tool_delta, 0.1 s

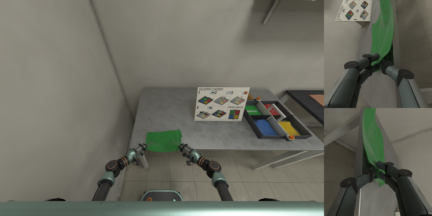R 132 758 296, -67 33 67, 0 -90 44, 0, tips 0 -8 146, 12 4 148, -12 4 147. L -117 758 297, 67 33 66, -1 90 -44, 0, tips 0 6 146, 12 -5 148, -12 -2 147. Base. Head 0 49. Camera 1610, 0 75 66, 100 0 0

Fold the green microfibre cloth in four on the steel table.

R507534492510500509500t500518490i500484492m500485492 L506466490491500490500t500481490i500517491m500513493 B500500500
